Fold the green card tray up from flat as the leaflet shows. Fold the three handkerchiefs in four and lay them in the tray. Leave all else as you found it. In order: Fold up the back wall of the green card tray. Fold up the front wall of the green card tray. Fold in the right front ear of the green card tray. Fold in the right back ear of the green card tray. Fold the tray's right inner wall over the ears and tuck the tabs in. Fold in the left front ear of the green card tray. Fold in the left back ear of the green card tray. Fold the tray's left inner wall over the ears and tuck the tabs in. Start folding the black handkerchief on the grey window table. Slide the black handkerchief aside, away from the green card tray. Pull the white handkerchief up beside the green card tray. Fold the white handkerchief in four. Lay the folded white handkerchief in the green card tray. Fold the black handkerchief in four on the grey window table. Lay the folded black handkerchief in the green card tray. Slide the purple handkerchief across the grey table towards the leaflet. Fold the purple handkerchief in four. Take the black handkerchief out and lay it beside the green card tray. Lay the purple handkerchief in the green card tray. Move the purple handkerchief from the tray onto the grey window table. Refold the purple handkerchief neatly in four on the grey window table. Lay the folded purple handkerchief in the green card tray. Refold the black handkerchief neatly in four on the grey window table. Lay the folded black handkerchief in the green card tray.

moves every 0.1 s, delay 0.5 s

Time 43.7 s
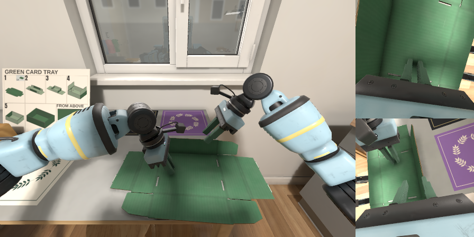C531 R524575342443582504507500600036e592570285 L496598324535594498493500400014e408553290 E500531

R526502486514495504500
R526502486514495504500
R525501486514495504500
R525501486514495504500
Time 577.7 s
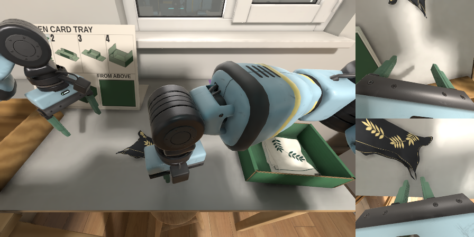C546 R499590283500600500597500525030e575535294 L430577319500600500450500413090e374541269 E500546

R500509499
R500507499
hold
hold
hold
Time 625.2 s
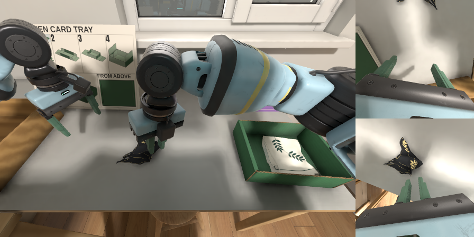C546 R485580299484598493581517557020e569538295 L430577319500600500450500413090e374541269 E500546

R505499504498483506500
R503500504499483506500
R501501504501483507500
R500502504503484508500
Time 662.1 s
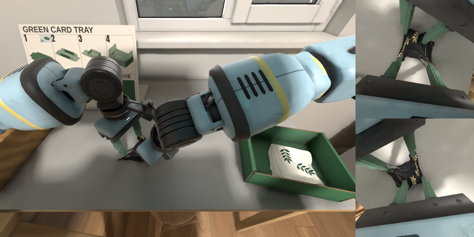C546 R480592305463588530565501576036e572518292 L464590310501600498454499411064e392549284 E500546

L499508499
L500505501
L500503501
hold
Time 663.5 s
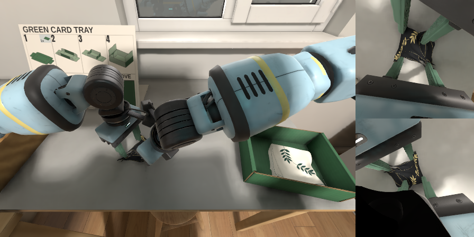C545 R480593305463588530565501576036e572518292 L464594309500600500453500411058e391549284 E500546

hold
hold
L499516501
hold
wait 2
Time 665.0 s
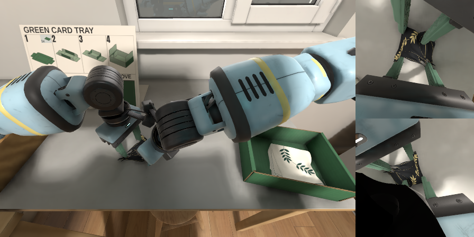C545 R480593305463587531565501576036e572519293 L464594310501600501454501411058e391550284 E500546

R505513497497494498511
R505513497497495497500
R505513497497495497508
R506515496496496497500
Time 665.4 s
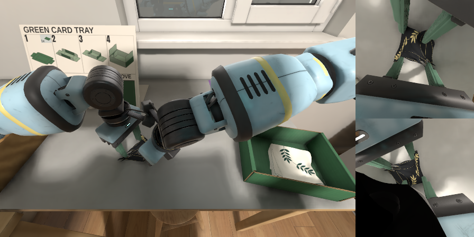C545 R480593305462588528561501579044e573519292 L464594309501600501453501411057e391550284 E500546

R505516495497496497505
R505517495498496496500
R506518497
R505518497498499496500
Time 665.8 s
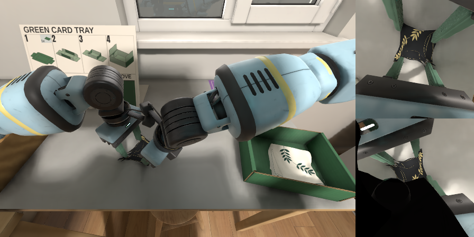C545 R480593303460588525554501584067e575519292 L464594309501600501453501412057e391550284 E500546

hold
hold
hold
hold
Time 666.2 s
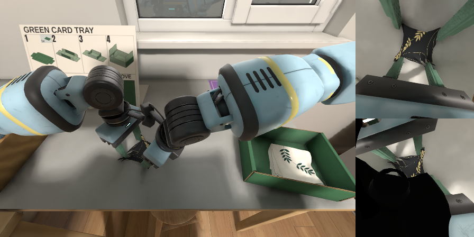C545 R481593302459589521549502587073e576520292 L464594309501600501453501411057e391550284 E500546

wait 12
R505516498
R505513498498499496493
R505510497498498494500
R504506496497496493490
R502504497497494492492
R501502498497493492490
R499502499497493492490
R498503499498493493500
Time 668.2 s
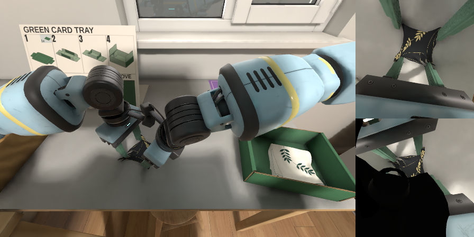C545 R481593302459589521549502587073e577520292 L464594309501600501453501411057e391550284 E500546

R497505500499495496500
R497508500499498498500
R497511500
R498513501
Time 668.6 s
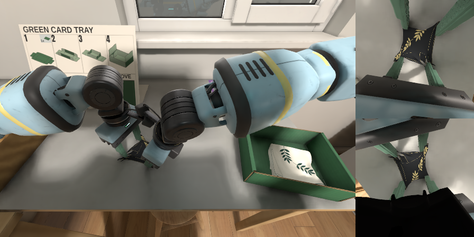C545 R482593300464592515544502590053e574519292 L464594309501600501453501411057e391550284 E500546

hold
R500513501500500499500
hold
hold
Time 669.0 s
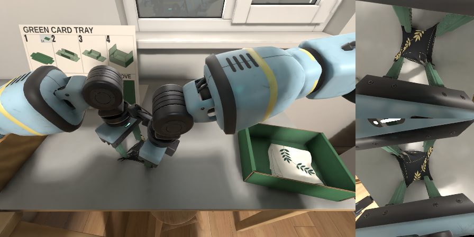C545 R481593300470595510536501593048e571519293 L464594309501600501453501411057e391550284 E500546

hold
R499514501
hold
R499515501
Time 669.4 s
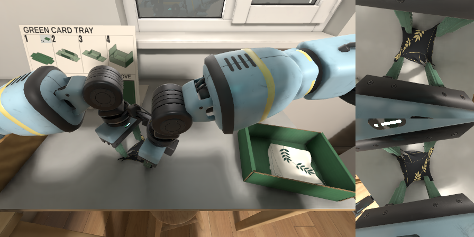C545 R480593300470595509536502593048e570520293 L464594309500600501454501411057e391550284 E500546

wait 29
R500511501
R500507501
R499502501
R499498501
R499496502
R500495502
hold
hold
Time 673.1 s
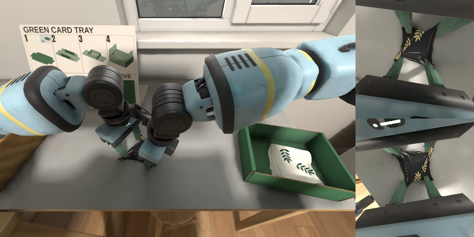C545 R480593300470595509536502593048e571520293 L464594309501600501453501411057e391550284 E500546

hold
hold
hold
R499502504
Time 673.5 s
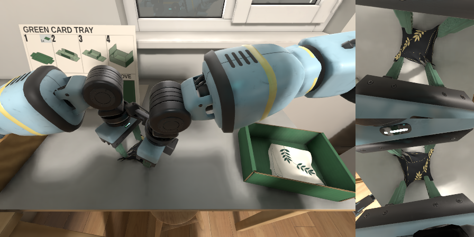C545 R480592299471595510536501593048e570518292 L464594309501600501453501412057e391550284 E500546

hold
hold
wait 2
R500501502500498500500
R499500503500497501503
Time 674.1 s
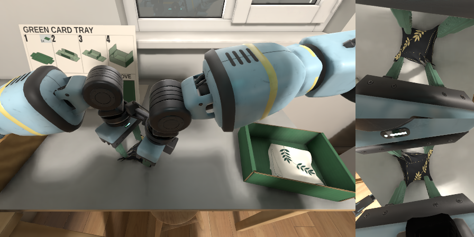C545 R480591300471595510536501593048e570518292 L464594309501600501453501411057e391550284 E500546

R499499504500495502500
R499499504500494502500
R499501504500495502500
R499503503500496501500
R499505503
R499506502
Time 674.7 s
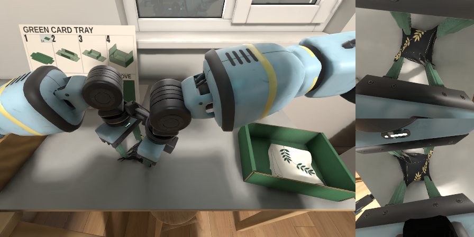C545 R480591300470595510534501594051e571519293 L464594309501600501453501411057e391550284 E500546

R500505502
hold
hold
hold
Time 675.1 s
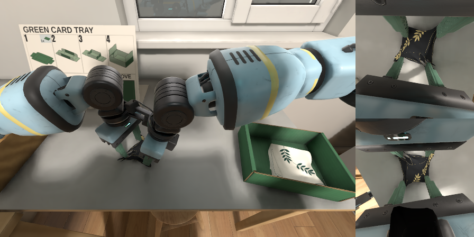C545 R480591301467594508526501597051e572521293 L464594309501600501453501411057e391550284 E500546

R500503501
R500506501
R500508502
R500510502
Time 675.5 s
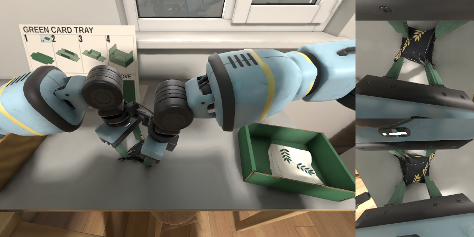C545 R480592301467594507526501597051e572522293 L464594309501600501453501411057e391550284 E500546

R500512501
R500514501
hold
R500515501
hold
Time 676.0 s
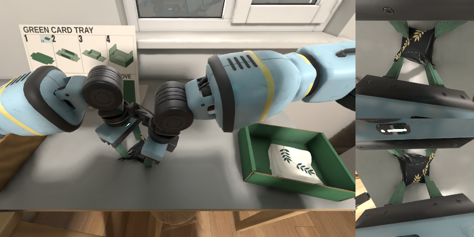C545 R479593301467594508526501597051e572522293 L464594309501600501454501411057e391550284 E500546

hold
R500516501
R501516501
R502517501498501499504
R502517501498502499500
R503517500498503499508
R505518500498504499500
R506518500498505498509
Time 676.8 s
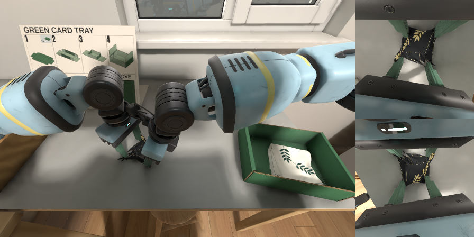C545 R479593302466594509526500597051e572523294 L464594310500600501454501411057e391550284 E500546

R506518500498505498500
R507518499497505498508
R508518499497505497500
R509518499497504497509
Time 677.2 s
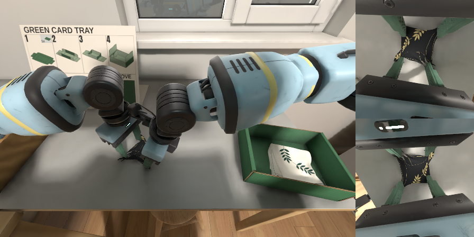C545 R480593302465593510529501596061e573523294 L464594310501600501453501411057e391550284 E500546

R509518499497504497500
R509519499497504496505
R509519498497504496500
R509519498
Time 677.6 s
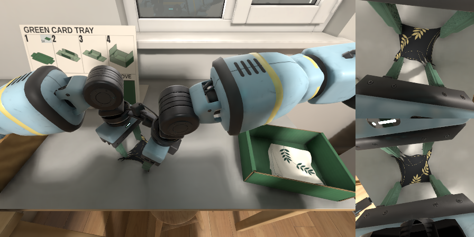C545 R480593301465593512534501594075e574522293 L464594310501600501453501412057e391550284 E500546

hold
hold
R508519498
R511520496
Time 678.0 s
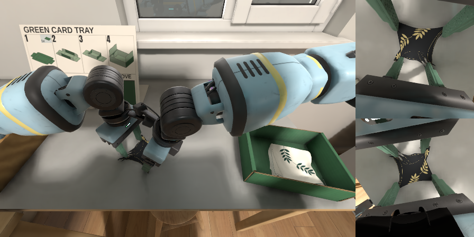C545 R482593301465593513539502592087e575522293 L464594309501600501453501412058e391550284 E500546

R513520495498502495506
R513520495
R513521496498502495507
R513521496
R513521496498502495505
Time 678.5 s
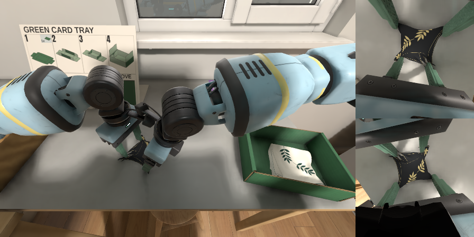C545 R482593301464592513539502592087e576522293 L464594309501600501453501412058e391550284 E500546

R514520496
R514521496497502495503
R513521496
hold
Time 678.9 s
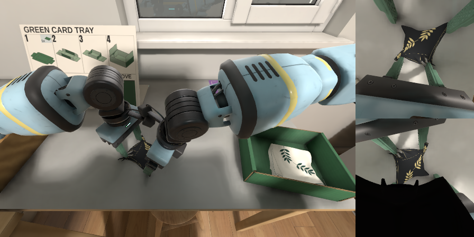C545 R484593300464592514541502591095e577522293 L464594309501600501453501412058e392550284 E500546

hold
R511521497
R511521497497501494500
hold
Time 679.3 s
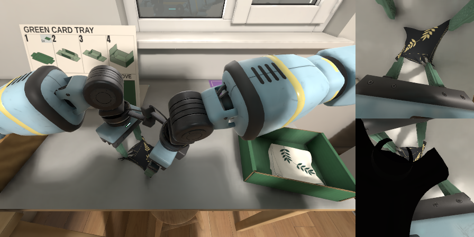C545 R485593300464592515542502591101e579521292 L464594309501600501453501412058e392550284 E500546

hold
R510520497
R511518497496502493500
R511515497494502492500
R509513498495502493500
R506512500496502495497
R505511501
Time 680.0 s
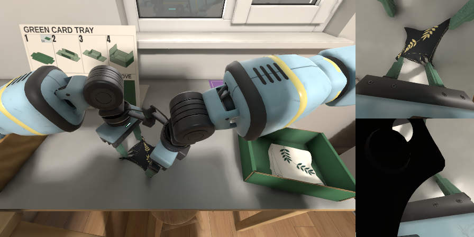C545 R486593300464592515543502590101e580521292 L464594309501600501453501412057e392550284 E500546

R504510501
R503510501496503498500
hold
hold
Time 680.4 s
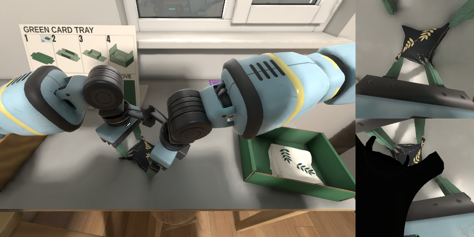C545 R487593299468594514543501590101e578521292 L464594309501600501453501412058e391550284 E500546

hold
hold
R504509500
R504505500
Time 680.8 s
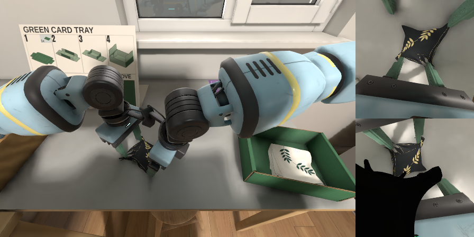C545 R487593299470594513543501590098e577520292 L464594309501600501453501412058e391550284 E500546

R504499500497501499496
R503493502497498499500
R502488504498495499487
R503489505499491499500
R503491505500488499491
R503493506500486498500
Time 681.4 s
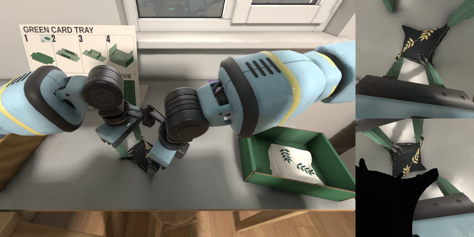C545 R487593299471595513544501590098e577520292 L464594309501600501453501412058e391550284 E500546

R504494506500486498491
R505495507500486498500
R504495507500486498492
R503496507500486498500e500500500
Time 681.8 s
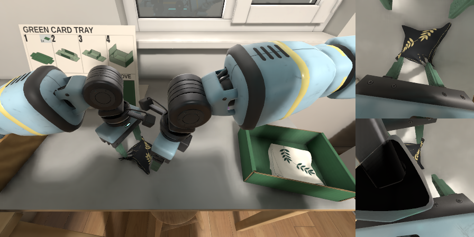C545 R488589300471595509537502593085e579520291 L464594309501600501453501412057e391550284 E500546

R502497507500486498493
R501498508500486498500
R501501508500486498494
R500502509501487497500
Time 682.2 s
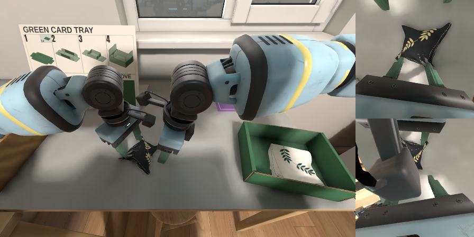C545 R490585302472596503514501599061e581521291 L464594309501600501453501412057e391550284 E500546

R499503509501487497493
R498503509500486497500
R499503509500487498497
R499502509500489498500
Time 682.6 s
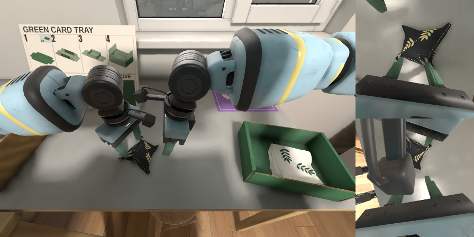C545 R491583304475597498495501600052e580522292 L464594309501600501453501412057e391550284 E500546

R499502506500492498500
R499502504500496499500
hold
hold
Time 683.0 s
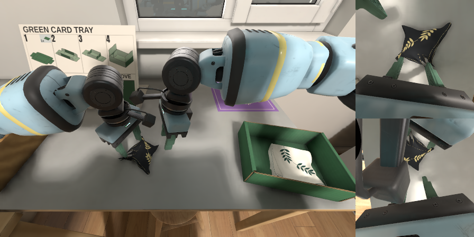C545 R491584308480598494472500596036e577524293 L464594309501600501453501412057e391550284 E500546

hold
R498503502
R496506502500499500496e496500501
R494508502500498500500e493500501
